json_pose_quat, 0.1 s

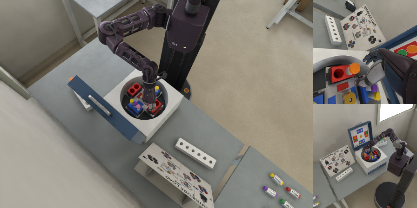R 495 -30 991, -1 -2 -100, 91 41 -1, 54, tips 13 6 105, 20 73 105, 6 72 105, -9 34 52, -18 33 48. Base. Camera 891 54 1932, -39 -5 -92, -35 93 10
{"arm": {"position": [0.495, -0.030, 0.991], "rotation": [0.001, 0.545, 0.839, -0.009], "gripper": 0.054, "thumb": [0.013, 0.006, 0.105], "index": [0.020, 0.073, 0.105], "middle": [0.006, 0.072, 0.105], "ring": [-0.009, 0.034, 0.052], "little": [-0.018, 0.033, 0.048]}, "base": [0.000, 0.000, 0.000]}

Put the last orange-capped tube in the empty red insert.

{"arm": {"position": [0.495, -0.077, 1.001], "rotation": [0.000, 0.549, 0.835, -0.009], "middle": [0.005, 0.073, 0.105], "ring": [-0.009, 0.034, 0.053]}}
